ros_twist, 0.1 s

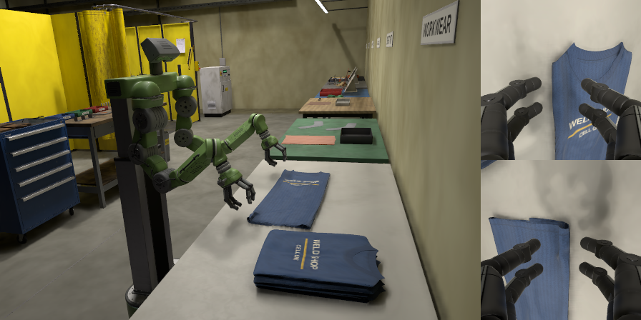R 504 -284 877, 48 -4 -87, -87 8 -48, 49, tips 18 -32 147, 18 32 147, -18 32 147, -18 -32 147. L 556 310 877, 48 -4 -88, 87 -8 48, 48, tips 19 32 146, 18 -32 147, -18 -32 146, -18 32 146. Base. Camera 862 -1591 1448, -26 93 -28, 97 25 -5

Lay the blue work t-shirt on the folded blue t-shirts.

right_twist: {linear: {x: 0.014, y: 0.001, z: 0.059}, angular: {x: 0.04, y: 0.21, z: 0.07}}
right_gripper: {position: 0.048}
right_thumb: {thumb_x: 0.000, thumb_y: 0.000, thumb_z: 0.000}
right_index: {index_x: 0.000, index_y: 0.000, index_z: 0.000}
right_middle: {middle_x: 0.000, middle_y: 0.000, middle_z: 0.000}
right_ring: {ring_x: 0.000, ring_y: 0.000, ring_z: 0.000}
left_twist: {linear: {x: -0.021, y: -0.011, z: 0.059}, angular: {x: 0.03, y: 0.22, z: 0.07}}
left_gripper: {position: 0.048}
left_thumb: {thumb_x: 0.000, thumb_y: 0.000, thumb_z: 0.000}
left_index: {index_x: 0.000, index_y: 0.000, index_z: 0.000}
left_middle: {middle_x: 0.000, middle_y: 0.000, middle_z: 0.000}
left_ring: {ring_x: 0.000, ring_y: 0.000, ring_z: 0.000}
cmd_vel: {linear: {x: 0.000, y: 0.000}, angular: {z: 0.00}}
